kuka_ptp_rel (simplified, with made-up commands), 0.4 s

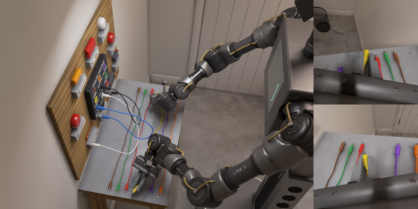R joints 41 12 -73 67 1 -100 -60, 589 -230 904, 34 -69 -64, -91 -41 -3, 11. L joints 38 20 -69 75 -1 -101 -56, 574 285 908, 32 70 -64, 93 -36 7, 11. Torso joints 928. Base. Camera 389 861 2198, 11 -62 -78, -98 -20 1

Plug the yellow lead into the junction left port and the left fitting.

R: PTP_REL {A1 2.78, A2 3.16, A3 -5.17, A4 13.96, A5 -2.77, A6 0.98, A7 0.13}
R: GRIP(0.0)
L: PTP_REL {A1 3.24, A2 11.25, A3 -5.71, A4 17.57, A5 -1.66, A6 6.70, A7 2.57}
L: GRIP(5.4)
